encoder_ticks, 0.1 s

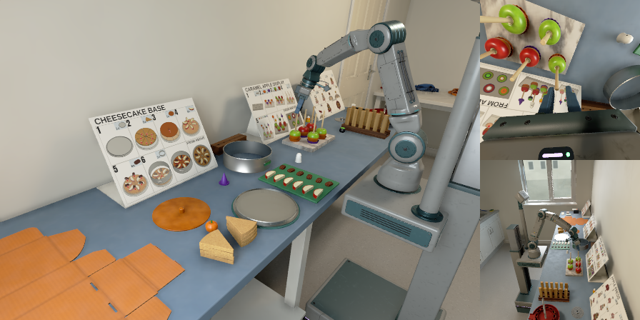R joints -8 19 -26 101 22 52 -52, 577 -79 176, 24 11 -97, -41 91 0, 22. Torso joints 481. Base. Camera -162 1148 544, 61 -68 -42, -73 -68 3
1955,2261,1756,3196,2304,2644,1453,22,481,0,0,2048

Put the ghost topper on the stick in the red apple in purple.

1890,2209,1747,3225,2236,2666,1557,22,481,0,0,2048
